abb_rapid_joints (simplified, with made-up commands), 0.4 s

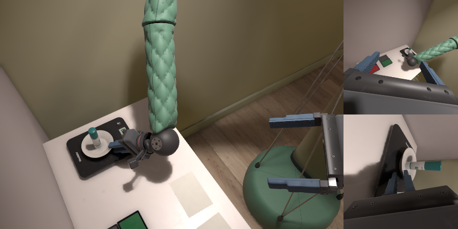R joints 78 33 -124 88 -157 82 43, 866 -326 40, 59 -61 -53, 37 -38 85, 17. L joints 80 59 -90 136 26 -38 -119, 672 73 439, 66 -64 -39, -70 -71 0, 110. Torso joints 903. Camera 951 182 858, -32 -51 -80, -85 52 0
T_ROB_R: MoveAbsJ [78.0,33.5,-123.8,88.2,-156.9,82.0,43.1], v10, fine, tool0;
T_ROB_R: g_MoveTo 17.4;
T_ROB_L: MoveAbsJ [80.4,58.6,-89.9,136.0,26.2,-38.3,-118.5], v10, fine, tool0;
T_ROB_L: g_MoveTo 110.0;
Set_torso [902.7];

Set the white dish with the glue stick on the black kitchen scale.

T_ROB_R: MoveAbsJ [80.6,33.9,-123.8,95.8,-155.4,88.1,44.3], v200, fine, tool0;
T_ROB_R: g_MoveTo 57.4;
T_ROB_L: MoveAbsJ [80.4,58.7,-89.8,136.1,26.2,-38.4,-118.5], v10, fine, tool0;
